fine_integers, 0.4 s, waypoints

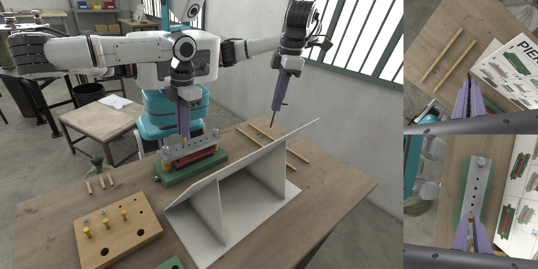R 327 -83 163, 0 0 -100, 99 17 0, 11. L 411 212 238, 1 0 -100, 83 -56 1, 4. Base. Camera 836 -284 539, -72 38 -58, 44 90 4
32706,-8302,16251,20197,24037,7,1114,41073,21188,23850,27709,14697,112,424,0,0,0

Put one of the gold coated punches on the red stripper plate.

32727,-8259,15414,20177,24037,-28,0,41074,21186,23855,27709,14698,112,0,5,2,0
